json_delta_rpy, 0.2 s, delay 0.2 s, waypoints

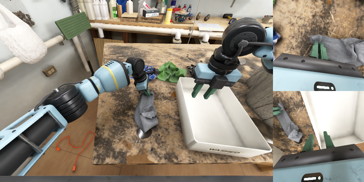R 444 -247 182, 0 1 -100, -17 -99 -1, 34. L 593 -70 20, -4 -37 -93, -99 13 -1, 5. Base. Head 0 47. Camera 184 0 483, 68 0 -73, 0 -100 0

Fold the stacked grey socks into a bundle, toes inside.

{"right": {"position": {"x": 0.2, "y": 0.4, "z": 1.0}, "rotation": {"roll": -0.5, "pitch": 0.0, "yaw": -0.4}}, "left": {"position": {"x": -10.0, "y": 5.0, "z": 30.0}, "rotation": {"roll": 1.0, "pitch": -3.8, "yaw": 1.5}, "grip": 0.03}, "base": {"forward": -0.4, "left": 0.0, "turn_left": 0.0}, "head": {"pan": 0.0, "tilt": 0.1}}
